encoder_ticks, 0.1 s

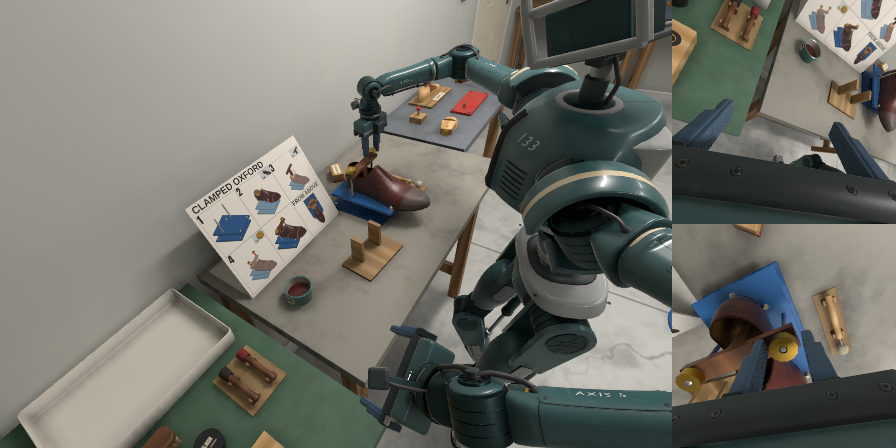R joints 91 62 -96 94 -90 86 64, 475 -354 1013, 0 0 -100, -53 -85 0, 40. L joints 54 121 -74 122 -35 37 -38, 332 412 1077, 56 -48 -68, -29 -88 38, 110. Torso joints 468. Base. Camera 296 684 1634, 23 -71 -66, -97 -23 -9
3088,2757,958,3120,1028,3022,2776,40,2661,3423,1207,3440,1651,2474,1615,110,468,0,0,2048

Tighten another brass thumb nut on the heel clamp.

3098,2759,946,3122,1031,3015,2441,40,2661,3423,1207,3441,1651,2474,1615,110,468,0,0,2048
